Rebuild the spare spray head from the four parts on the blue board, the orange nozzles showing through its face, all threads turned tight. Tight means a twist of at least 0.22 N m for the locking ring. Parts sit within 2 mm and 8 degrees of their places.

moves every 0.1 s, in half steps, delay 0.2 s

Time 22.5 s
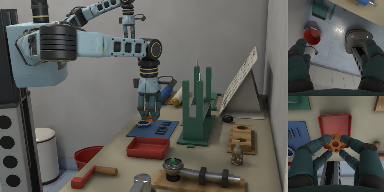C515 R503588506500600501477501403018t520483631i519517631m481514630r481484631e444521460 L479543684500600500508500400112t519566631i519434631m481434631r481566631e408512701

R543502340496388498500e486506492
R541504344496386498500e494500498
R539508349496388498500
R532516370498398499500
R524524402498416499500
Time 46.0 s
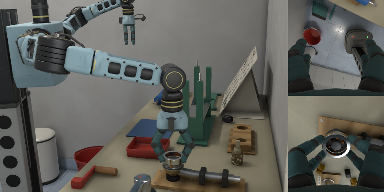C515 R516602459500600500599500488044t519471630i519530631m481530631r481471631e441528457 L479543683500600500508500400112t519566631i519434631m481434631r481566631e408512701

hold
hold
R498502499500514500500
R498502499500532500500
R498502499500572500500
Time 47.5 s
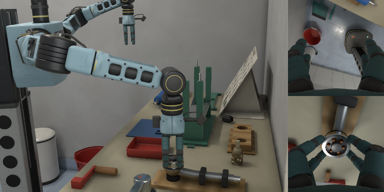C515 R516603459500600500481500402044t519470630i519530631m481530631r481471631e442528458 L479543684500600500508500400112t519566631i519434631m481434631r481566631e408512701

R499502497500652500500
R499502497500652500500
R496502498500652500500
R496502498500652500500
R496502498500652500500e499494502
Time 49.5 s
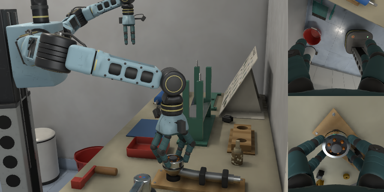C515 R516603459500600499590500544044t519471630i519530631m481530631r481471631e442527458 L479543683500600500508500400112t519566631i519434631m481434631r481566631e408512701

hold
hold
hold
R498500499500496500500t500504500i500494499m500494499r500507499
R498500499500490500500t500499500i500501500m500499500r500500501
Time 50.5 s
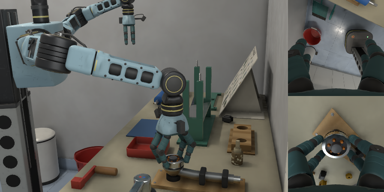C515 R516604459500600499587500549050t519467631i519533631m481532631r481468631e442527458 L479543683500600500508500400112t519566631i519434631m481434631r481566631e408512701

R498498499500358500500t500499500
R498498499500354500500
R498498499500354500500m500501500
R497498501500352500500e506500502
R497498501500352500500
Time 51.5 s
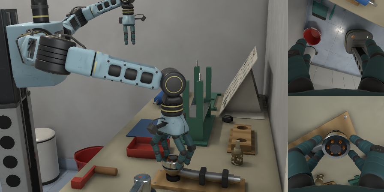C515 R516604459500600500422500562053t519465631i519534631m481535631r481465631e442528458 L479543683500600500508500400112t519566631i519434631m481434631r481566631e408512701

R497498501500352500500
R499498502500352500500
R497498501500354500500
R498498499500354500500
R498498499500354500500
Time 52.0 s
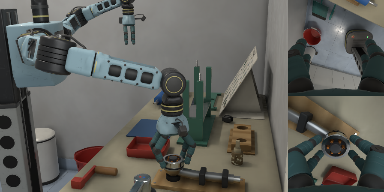C515 R516604459500600500406500465053t519465631i519534631m481535631r481465631e442528458 L479543683500600500508500400112t519566631i519434631m481434631r481566631e408512701

R498498499500352500500e503498503
R497500501500352500500
R497500501500352500500
R497500501500354500500
R498498499500354500500
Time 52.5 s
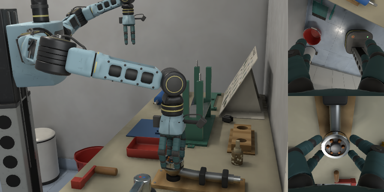C515 R516604459500600500481500402053t519465631i519534631m481535631r481465631e442528458 L479543683500600500508500400112t519566631i519434631m481434631r481566631e408512701

R500498500500354500500
R498498499500352500500
R498498499500354500500e502498501 Le501498498
R497498501500366500500
R497498501500386500500
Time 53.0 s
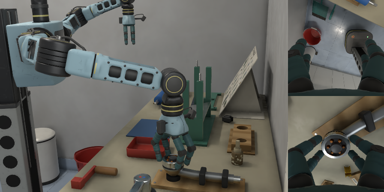C515 R516604459500600500574500432053t519465631i519534631m481535631r481465631e442529458 L479543683500600500508500400112t519566631i519434631m481434631r481566631e408512701

R498498499500424500500
hold
R498500499500484500500
hold
hold
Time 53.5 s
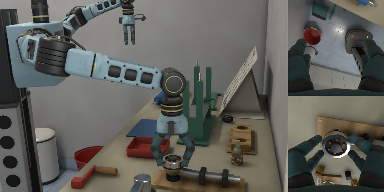C515 R516604459500600500599500488053t519465631i519534631m481535631r481465631e442529457 L479543683500600500508500400112t519566631i519434631m481434631r481566631e408512701

hold
R497498501500504500500t500505500i500495500m500495500r500505500
R498498499500512500500
R498498499500530500500r500505500
R498498499500554500500i500501500m500495500r500505500
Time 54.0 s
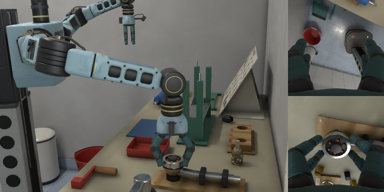C515 R516604459500600500599500488050t519467631i519533631m481533631r481467631e442529457 L479543683500600500508500400112t519566631i519434631m481434631r481566631e408512701

R497498501500588500500t500499500i500501500r500501500
R497498501500616500500t500503500i500494500m500495500r500505499
R498500499500634500500t500507499i500487498m500490498r500511498e504494502 Le503498499
R498500499500642500500t500511498i500483497m500485497r500516496
R498498499501646498500i500485497
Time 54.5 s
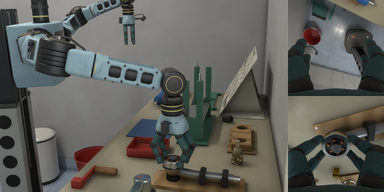C515 R516604459500600500581500441047t519469631i519532631m481530631r481470631e442529458 L479543683500600500508500400112t519566631i519434631m481434631r481566631e408512701

R497498501501648498500
R500498500500648500500
R500498500500648500500
R500498500500648500500e505496504
R498498499500646500500
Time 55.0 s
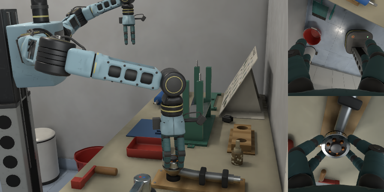C515 R516604459500600500493500400044t519470631i519530631m481529631r481470631e442529458 L479543683500600500508500400112t519566631i519434631m481434631r481566631e408512701

R498498499500646500500
R498498499500646500500
R498498499498648499500
R499498497498648499500e504494502 Le501498498
R499498497500648500500
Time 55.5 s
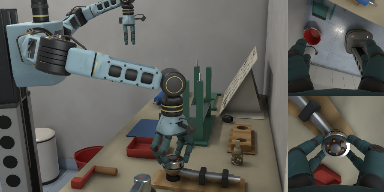C515 R516604459500600500411500454044t519470631i519530631m481529631r481471631e442529458 L479543684500600500508500400112t519566631i519434631m481434631r481566631e408512701

R499498497500648500500
R499498497500648500500
R498498499500646500500
R496498498500646500500
R496498498500646500500e503494503
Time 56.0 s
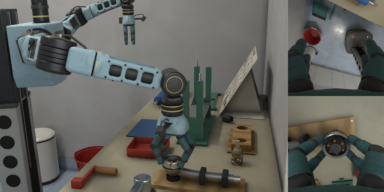C515 R516604459500600500415500552044t519470631i519530631m481529631r481471631e442528458 L479543684500600500508500400112t519566631i519434631m481434631r481566631e408511701

R496498498500648500500
R496498498500648500500
R496498498500648500500
R496498498500648500500
R496498498500646500500
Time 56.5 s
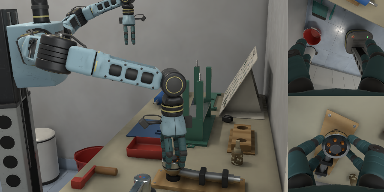C515 R516604459500600500500500600044t519470631i519530631m481529631r481471631e442528458 L479543683500600500508500400112t519566631i519434631m481434631r481566631e408512701

R496498498500644500500e505492504
R496498500500632500500
R497498501500614500500
R497498501500578500500
hold
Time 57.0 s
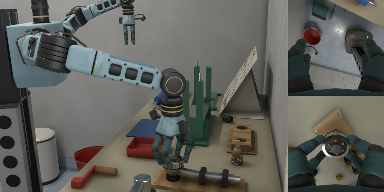C515 R516604459500600500583500555044t519470630i519530631m481529631r481471631e442527458 L479543683500600500508500400112t519566631i519434631m481434631r481566631e408512701

hold
hold
hold
hold
R497498501500496500500t500505500i500493499m500493499r500507499
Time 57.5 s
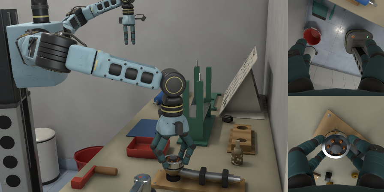C515 R516604459500600500595500532044t519470630i519530631m481529631r481471631e442527458 L479543683500600500508500400112t519566631i519434631m481434631r481566631e408512701

R497498501500490500500t500499500i500501500m500501500r500501500
R497498501500470500500t500498500i500502500m500502500r500498500
R497498501500446500500t500496500i500504500m500504500r500496500
R497500501500412500500t500496500
R498500499500384500500t500497500
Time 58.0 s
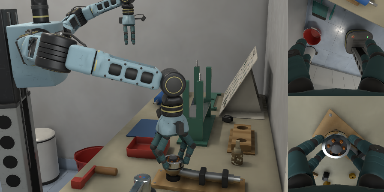C515 R516604459500600500591500541048t519469631i519533631m481531631r481469631e442527458 L479543683500600500508500400112t519566631i519434631m481434631r481566631e408512701

R498500499498366499500t500499500
R498498499498358499500m500502500r500498500
R497498501500354500500
R497498501500354500500e503496503
R498498499500354500500t500499500
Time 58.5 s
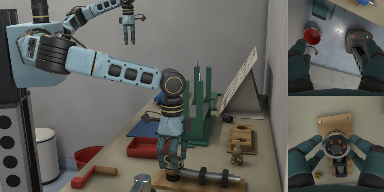C515 R516604459501600500532500595053t519466631i519535631m481534631r481466631e442528458 L479543683500600500508500400112t519566631i519434631m481434631r481566631e408512701

R500498500500354500500
R497500501498352499500
R497498501498352499500
R497500501500352500500
R498498499500354500500
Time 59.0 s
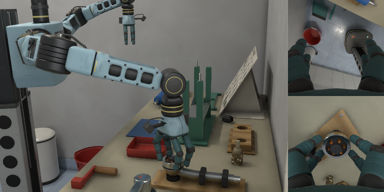C515 R516604459500600500436500577054t519465631i519535631m481535631r481465631e442528458 L479543683500600500508500400112t519566631i519434631m481434631r481566631e408512701

R498498499500354500500
R498498499500354500500e503498503
R497498501500352500500
R499498502500352500500
R497500501500352500500
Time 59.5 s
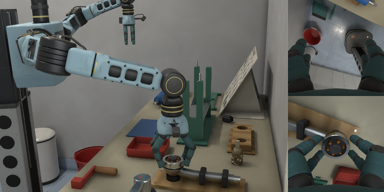C515 R516604459500600500401500485054t519465631i519535631m481535631r481465631e442529458 L479543683500600500508500400112t519566631i519434631m481434631r481566631e408512701

R498500499501354498500
R498498499501354498500
R498498499501354498500e502498501 Le503498499
R497498501500352500500
R499498502500352500500
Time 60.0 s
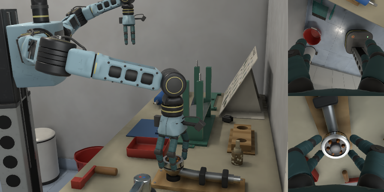C515 R516604459500600500461500408054t519465631i519535631m481535631r481465631e442529458 L479543683500600500508500400112t519566631i519434631m481434631r481566631e408511701

R499498502500352500500
R498498499500354500500
R498500499500354500500
R498500499500356500500e502498501
R498498499500368500500 Le504502500
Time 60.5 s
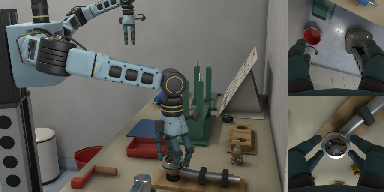C515 R516604459500600500559500419054t519465631i519535631m481535631r481465631e442529458 L479543683500600500508500400112t519566631i519434631m481434631r481566631e408511701

R497498501500386500500
R497500501500424500500
R497498501500458500500
hold
R498498499
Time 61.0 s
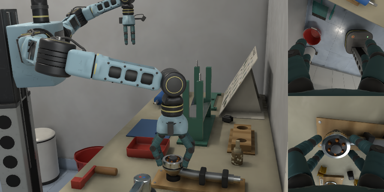C515 R516604459500600500599500484054t519465631i519535631m481535631r481465631e442530458 L479543683500600500508500400112t519566631i519434631m481434631r481566631e408512701

hold
hold
hold
R497500501500504500500t500505500i500495500m500495500r500505500
R497500501500512500500
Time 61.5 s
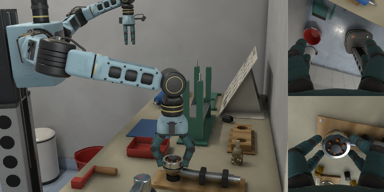C515 R516604459500600500599500489054t519465631i519535631m481535631r481465631e442530458 L479543683500600500508500400112t519566631i519434631m481434631r481566631e408512701

R497498501500530500500i500495500m500495500r500505500e504492502 Le503498499
R498498499501554498500t500505500i500499500m500495500r500505500
R498498499501586498500t499500500i500499500m500499500r500501500
R498498499500616500500t500504500i500493499m500494499r500506499
R498498499500634500500t500507498i500487497m500488497r500512497
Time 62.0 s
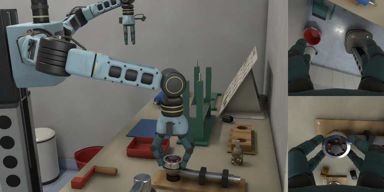C515 R516604459500600500595500470047t519469631i519532631m481531631r481470631e442529458 L479543683500600500508500400112t519566631i519434631m481434631r481566631e408512701

R498500499500644500500t500511498i500483496m500484496r500516496
R498498499500646500500
R498498499500648500500i500486497m500487497e505496504
R498498499500648500500
R500498500498648499500i500486497
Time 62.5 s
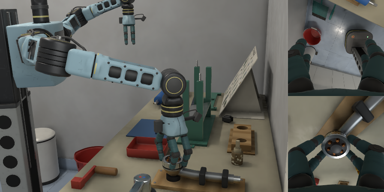C515 R516604459500600500533500405044t519470631i519529631m481529631r481471631e442529458 L479543683500600500508500400112t519566631i519434631m481434631r481566631e408512701

R498498499498646499500
R498498499498646499500
R498498499500646500500e504494502 Le501498498
R498498499500648500500
R498498499500648500500
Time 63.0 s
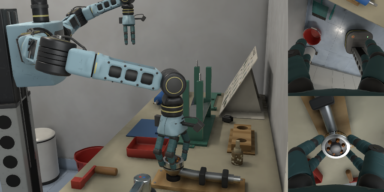C515 R516604459500600500436500423044t519470631i519529631m481529631r481471631e442529458 L479543684500600500508500400112t519566631i519434631m481434631r481566631e408512701

R499498497500648500500
R499498497500646500500
R499498497500646500500
R498498499500646500500
R496498498500648500500e503494503
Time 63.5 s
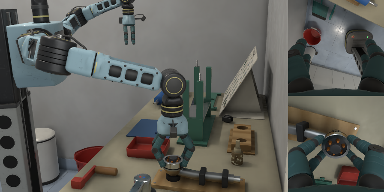C515 R516604459500600500401500514044t519470631i519530631m481529631r481471631e442528458 L479543684500600500508500400112t519566631i519434631m481434631r481566631e408512701

R496498498500648500500
R496498498500648500500
R496498498500648500500
R496498498500648500500
R496498498500646500500
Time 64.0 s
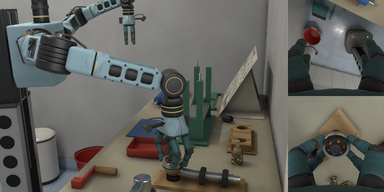C515 R516604459500600500461500592044t519470631i519530631m481529631r481471631e442528458 L479543683500600500508500400112t519566631i519434631m481434631r481566631e408512701

R496498498500646500500e505494504
R496498498500646500500
R497498501500646500500
R497498501500634500500
R497498501500614500500
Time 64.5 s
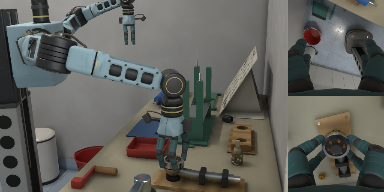C515 R516604459500600500558500582044t519470631i519530631m481529631r481471631e442527458 L479543683500600500508500400112t519566631i519434631m481434631r481566631e408512701

R497498501500576500500
R497498501501542498500
hold
hold
hold
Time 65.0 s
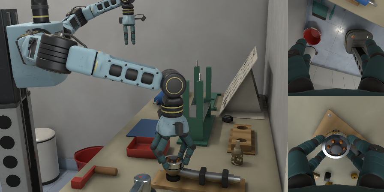C515 R516604459500600500594500533044t519470631i519530631m481529631r481471631e443527458 L479543683500600500508500400112t519566631i519434631m481434631r481566631e408512701

hold
R497498501500496500500t500505499i500492499m500493499r500507499
R497498501500488500500t500501500i500501500m500501500r500501500
R497498501500470500500t500498500i500502500m500502500r500498500
R497498501500446500500t500496500i500504500m500504500r500496500
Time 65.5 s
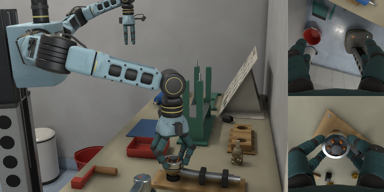C515 R516604459500600500595500533044t519470631i519530631m481530631r481471631e442527458 L479543683500600500508500400112t519566631i519434631m481434631r481566631e408512701

R497498501500418500500t500496500r500496500
R498498499500394500500e505494504
R498500499500378500500
R498498499498372499500m500501500r500498500
R498498499498370499500m500501500
